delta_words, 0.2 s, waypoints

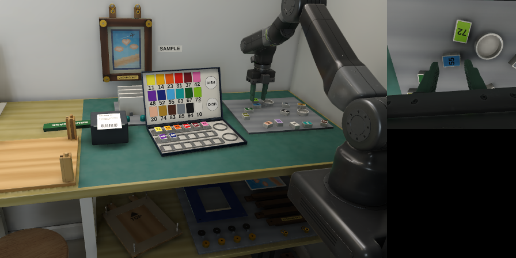R 303 527 1385, 0 100 0, 94 0 34, 43. Base. Camera 1382, 2 45 89, 100 -5 0

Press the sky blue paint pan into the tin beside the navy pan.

R down 7 near 1 B500500500
